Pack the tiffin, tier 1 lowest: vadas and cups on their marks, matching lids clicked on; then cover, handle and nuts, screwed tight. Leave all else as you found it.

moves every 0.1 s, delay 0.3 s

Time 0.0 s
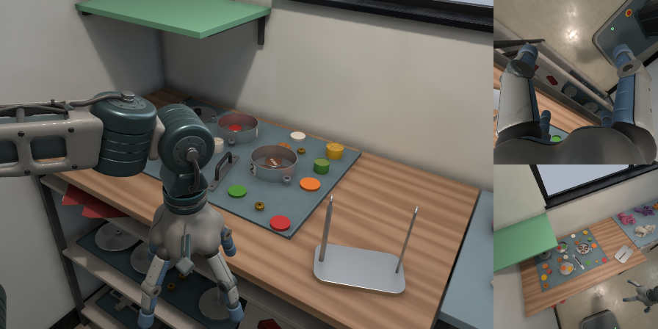C534 R483634357500600500422500563160t500407658i593500658m500593658r407500658e419556327

hold
R500497500
R500490500e500491500
R500481500e500482500
R500476500e500478500
R500476500e500479500
R500478500e500479500
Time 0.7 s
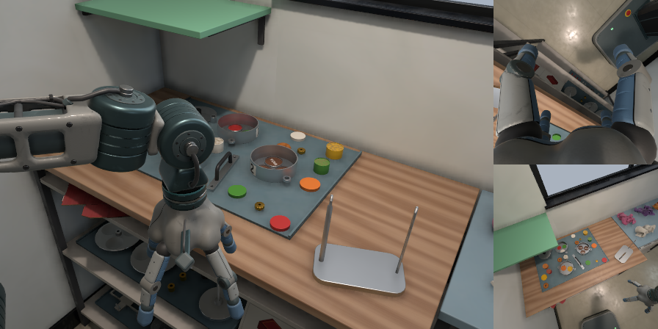C534 R483630357500600500422500563160t500407658i593500658m500593658r407500658e418555327

R500484500e501479500
R500493500e501486500
hold
R500500500
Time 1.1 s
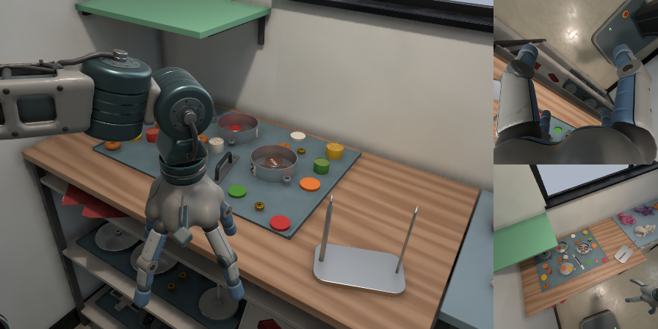C534 R483620357500600500422500563160t500407658i593500658m500593658r407500658e418545327

hold
hold
R500494505503500499500
R499488511507500498500
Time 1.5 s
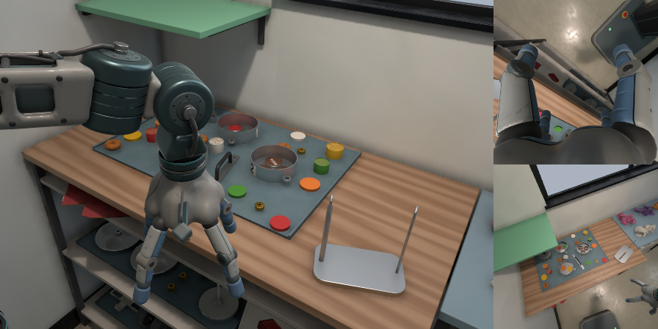C534 R483620357500600500422500563160t500407658i593500658m500593658r407500658e419542327

R499482516512500497500
R499478520515499497500
R499476522516499497500
R499475523517500497500
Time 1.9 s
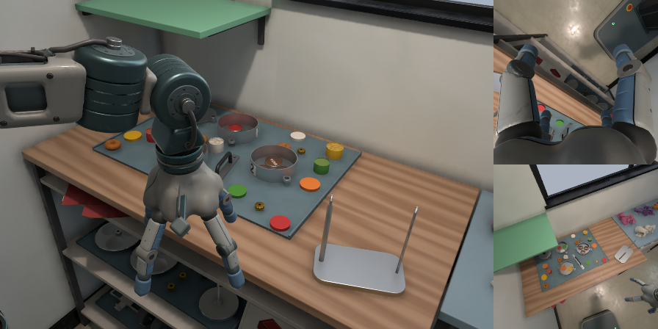C534 R483616360502600507422498563160t500407658i593500658m500593658r407500658e417542326

R498474524518500497500
R498474525518499497500
R498474525518499497500
R499475525518499497500
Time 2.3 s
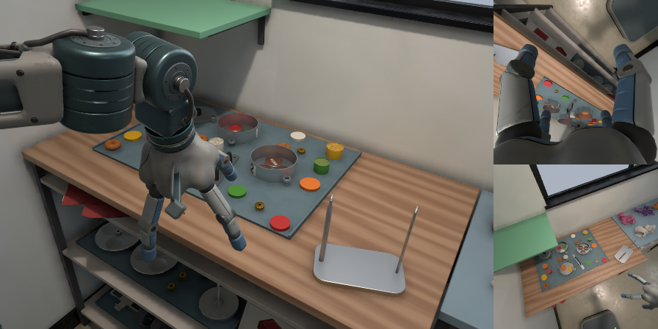C534 R483606371509595529422488561160t500407658i593500658m500593658r407500658e415542323

R499475524518499496500
R499476523518499496500
R499480521515500497500
R499484516512500498500
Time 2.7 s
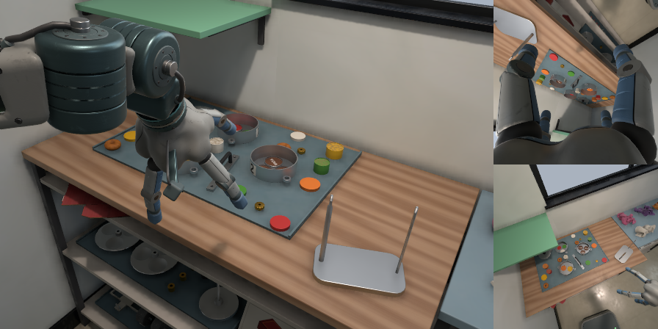C534 R483594382514584552420479556160t500407658i593500658m500593658r407500658e414542321

R499491509507500499500
hold
hold
hold
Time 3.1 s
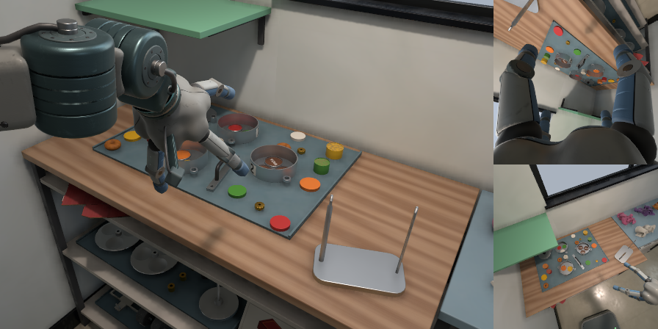C534 R483586390517572567419472551160t500407658i593500658m500593658r407500658e412541319

B501500497
B504500489
B508500476
R501500500 B512500462
B516499451
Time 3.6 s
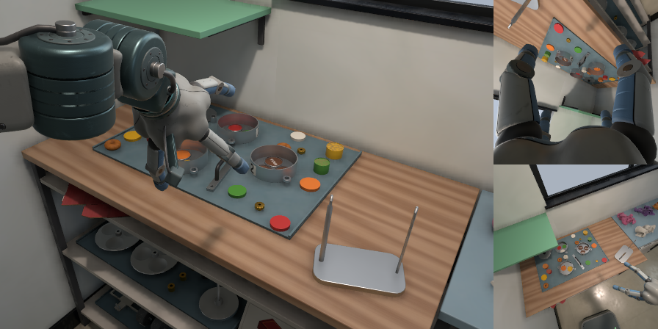C534 R483586390518571568419472551160t500407658i593500658m500593658r407500658e412541319

R501500499 B519499442
B521499436
B523498431
B524498427
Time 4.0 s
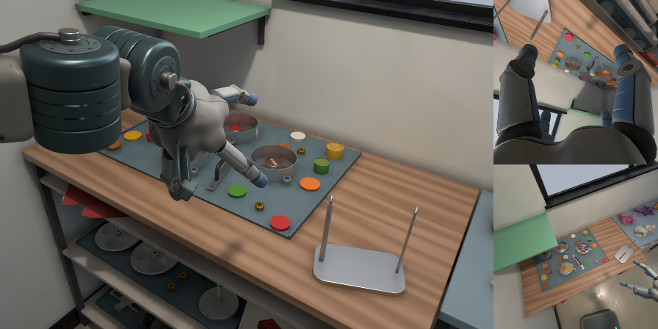C534 R493586381525571566425472559160t500407658i593500658m500593658r407500658e415541318

B524498427
B524498429
B524498431
B522498436
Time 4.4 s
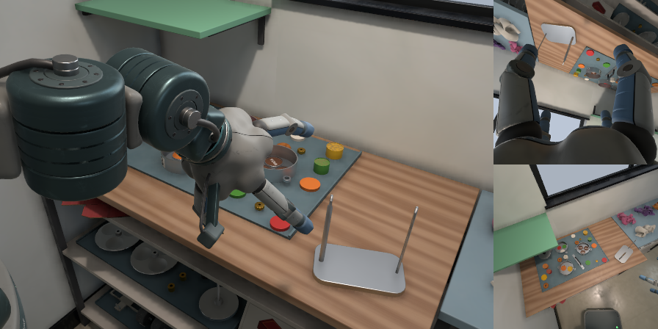C534 R510586359538571559439472574160t500407658i593500658m500593658r407500658e420541314

B519499443
B516499452
B513499461
B509499472
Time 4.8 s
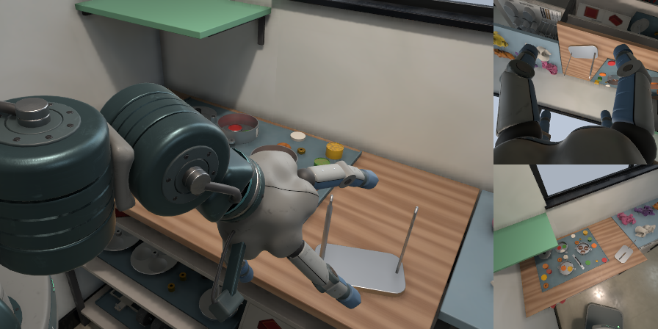C534 R522586333550571549456472585160t500407658i593500658m500593658r407500658e424541309

R500500501 B505499486
B502500498
B503500510
B508500521
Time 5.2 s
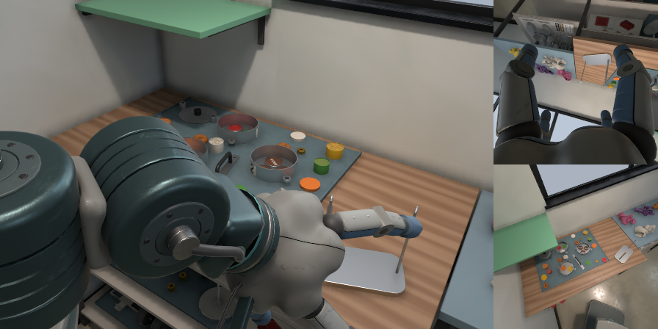C534 R526586319555571543467472590160t500407658i593500658m500593658r407500658e426541305

R501500501 B513500533
B517500544
R500500502 B520501555
B524501563
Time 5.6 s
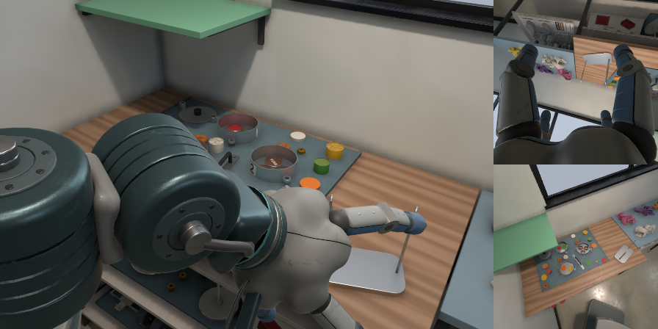C534 R528586321555571544465472589160t500407658i593500658m500593658r407500658e429541307

R501500502 B526501569
B528502574
B530502579
R500500501500499499500 B530502579
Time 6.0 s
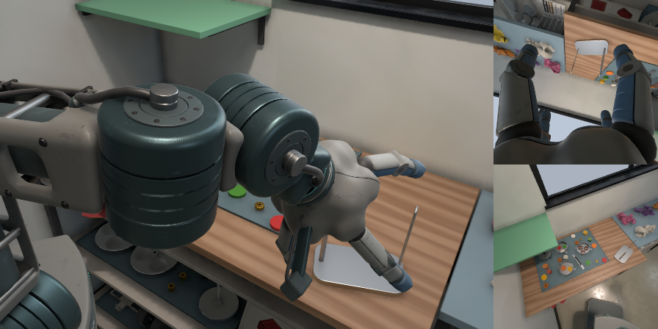C534 R537586346548571552452472583160t500407658i593500658m500593658r407500658e442541316

B530502578
R499500499500500500500 B529502577
B528502572
B526502566
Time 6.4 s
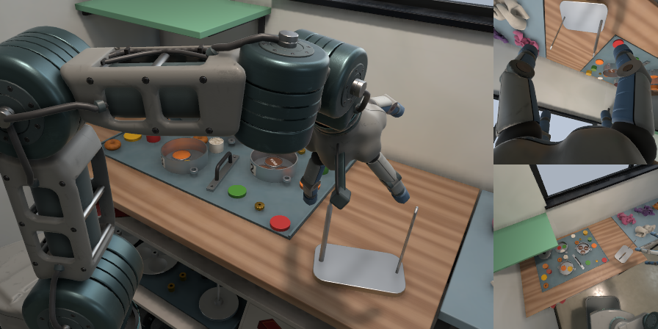C534 R544586378536571560436472572160t500407658i593500658m500593658r407500658e458541332

B523502558
B519502549
B515501538
B511501526
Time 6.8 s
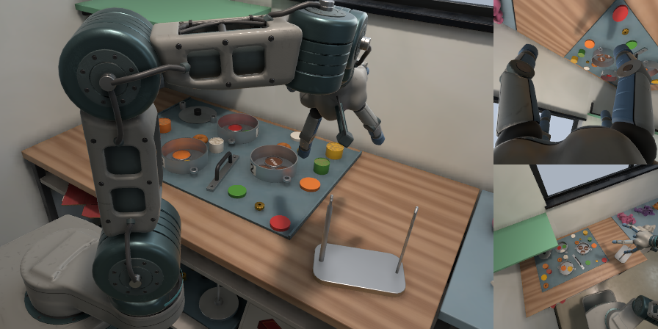C534 R543586420520571567420472554160t500407658i593500658m500593658r407500658e470541351

R500499498 B506501515
R501500498
hold
R500500499
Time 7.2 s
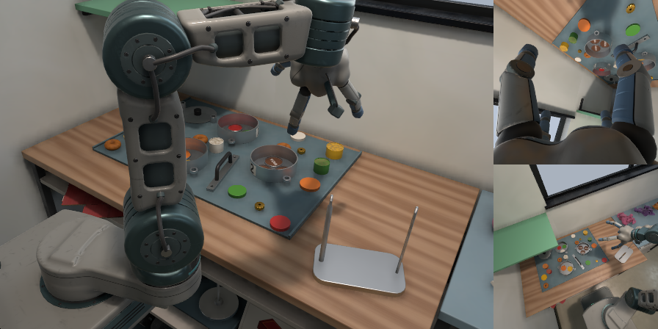C534 R538586441512571569414472543160t500407658i593500658m500593658r407500658e474541363

hold
hold
R496506509498499500500t500508500i492500500m500492500r508500500 B500500500
R492514520497499501500t500512500i488500500m500488500r512500500
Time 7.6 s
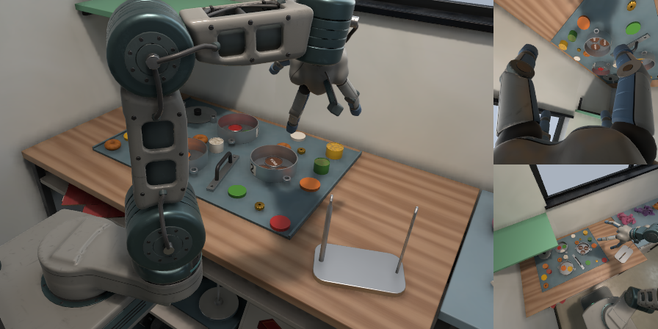C534 R538586441511571569414472542160t500407658i593500658m500593658r407500658e475541364

R487522532495498501500t500511500i489500500m500489500r511500500
R483527538494497501500t500511499i490500499m500490499r510500499
R481529542493497501500t500511500i489500500m500489500r511500500
R481530543493497501500t500511500i489500500m500489500r511500500
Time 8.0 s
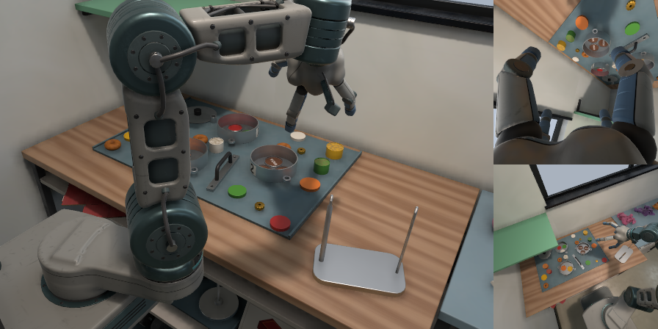C534 R537589445510573568414472542153t500414658i586500658m500586658r414500658e475541366

R481531543493497501500t500512500i489500500m500489500r512500500
R481531544493497501500t500511500i489500500m500489500r511500500
R481531544493497502500t500512500i489500500m500489500r511500500
R481530544493497502500t500512500i489500500m500489500r511500500
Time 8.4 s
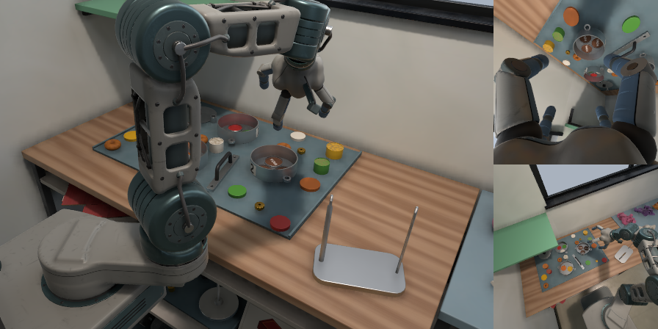C534 R530601463505579561412474541126t500429658i573500658m500573658r427500658e477542376

R481530543493497501500t500512500i489500500m500489500r511500500
R481531543494497501500t500512500i488500500m500488500r512500500
R481531544494497502500t500512500i488500500m500488500r512500500
R481531544494497502500t500512500i488500500m500488500r512500500
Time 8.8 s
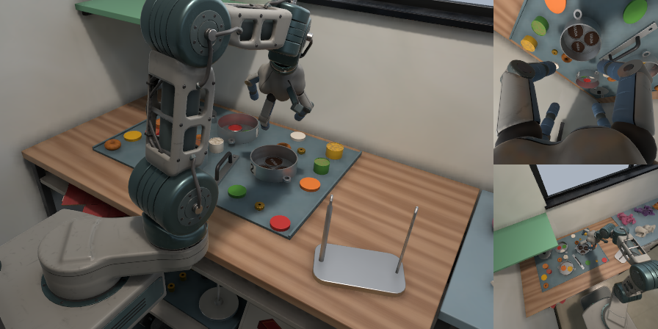C534 R522615481499585552411475539098t500444658i560500658m500560658r440500658e483543392

R481531543494496502500t500513500i487500500m500487500r513500500
R482531543494496502500t500506500i487500500m500487500r513500500
R483532542494497502500t500505500i492500500m500492500r507500500
R483532540495497502500t500509497i488500496m500488496r512500496
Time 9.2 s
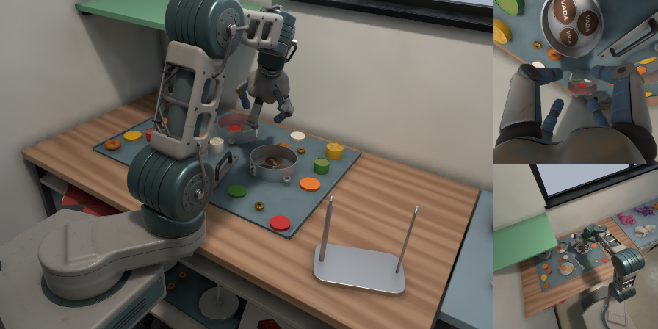C534 R515629500494590543410476537068t500459658i546500658m500546658r454500658e487547412

R486529531496497501500t500502500i496500500m500496500r504500500
R491524521498498501500t500509497i485500495m500485495r515500495
R496514510t500498501i502500501m500502501r498500501
R499504503500500500500t500497501i503500501m500503501r497500501
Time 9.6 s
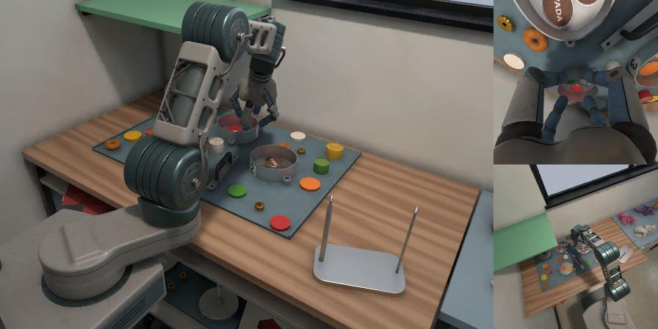C534 R507642518488593534409476534045t500469657i533500657m500533657r466500657e490558434

hold
hold
R499511501
R498521501
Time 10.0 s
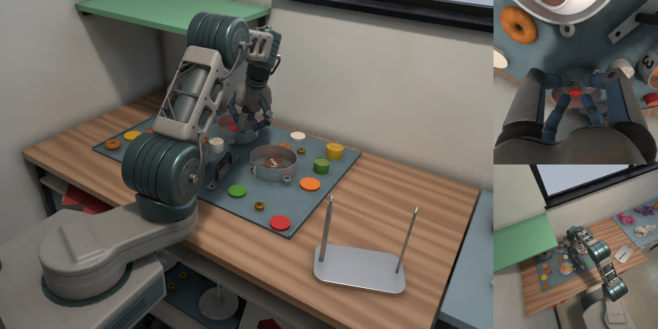C534 R505649524486594532409476533039t500471657i529500656m500529656r471500656e490563441

R498525501500499500500
R500521500
R500512500
R500504500
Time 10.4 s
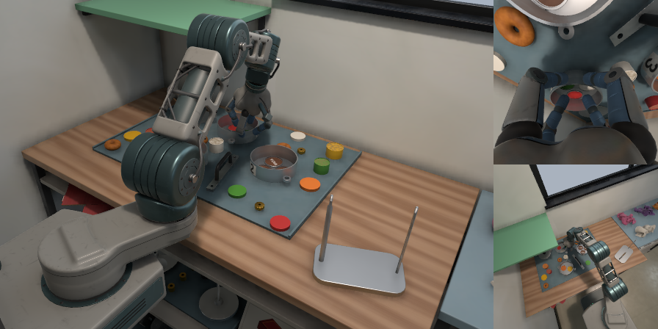C534 R505654524486594532409476533043t500469657i531500657m500531657r469500657e490564443

hold
hold
Rt500505500i496500500m500496500r504500500
hold
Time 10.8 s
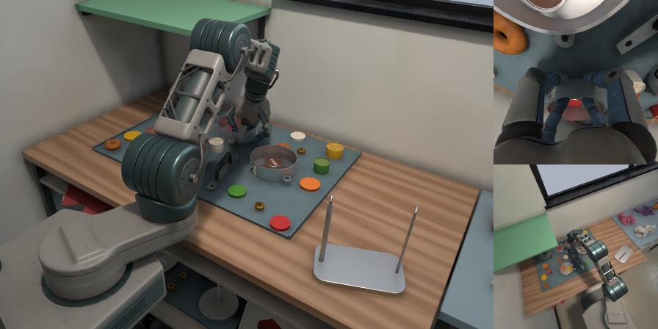C534 R504659524486594531408476532043t500469657i531500657m500531657r469500657e491566444

Rt500505500i496500500m500496500r504500500
Rt500505500i496500500m500496500r504500500
Rt500505500i496500500m500496500r504500500
Rt500505500i496500500m500496500r504500500
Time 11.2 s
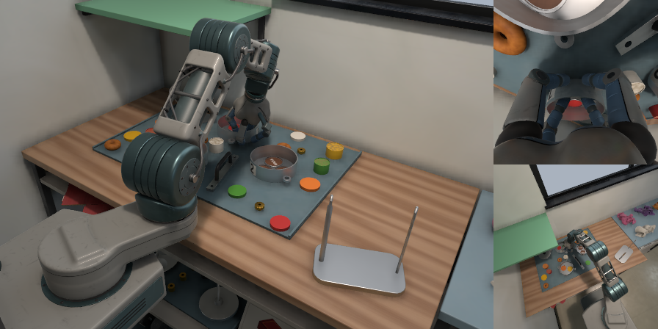C534 R504659524486594532408476532037t500473657i529500657m500529657r471500657e491566444

Rt500505500i496500500m500496500r504500500
Rt500505500i496500500m500496500r504500500
Rt500505500i496500500m500496500r504500500
Rt500505500i496500500m500496500r504500500
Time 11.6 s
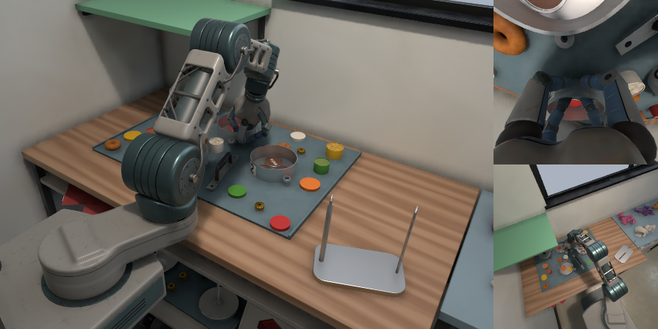C534 R504659524486594532408476532025t500479657i524500657m500524657r476500657e491566444

Rt500505500i496500500m500496500r504500500
Rt500505499i496500500m500496500r504500500
Rt500501499i496500500m500496500r504500500
Ri496500500m500498500r505500500
